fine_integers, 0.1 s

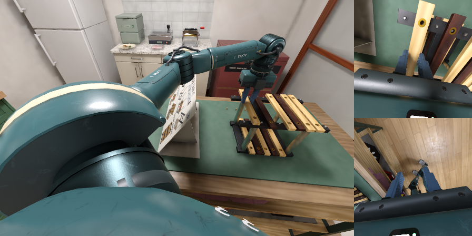R 388 -391 321, 0 1 -100, -73 -68 0, 46. L 581 314 224, -1 0 -100, 79 -62 0, 23. Base. Head 57 43. Camera 74 70 568, 40 62 -68, 84 -54 0
38799,-39114,32147,-28778,12461,122,4554,58132,31354,22367,-28233,-13748,86,2288,0,0,0,9992,7495

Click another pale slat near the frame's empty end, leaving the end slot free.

38777,-39126,32154,-28776,12461,119,4554,58131,31355,21267,-28242,-13745,78,0,-1,1,0,9974,7494
